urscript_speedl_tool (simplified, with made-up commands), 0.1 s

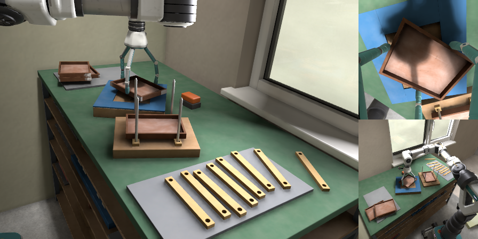R -139 407 1117, -2 100 2, 74 3 -67, 143, tips 0 -72 200, 70 41 200, -70 41 200. Base. Camera 1290, 4 44 90, 100 -8 0

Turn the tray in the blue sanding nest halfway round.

speedl(in_tool([0.000, 0.000, 0.000, 0.05, 0.03, -0.63]), a=5)
rq_move(69)
set_thumb([0.000, -0.010, 0.000])
set_index([-0.009, 0.019, 0.001])
set_middle([0.011, 0.008, 0.001])
set_base([0.000, 0.000, 0.00])
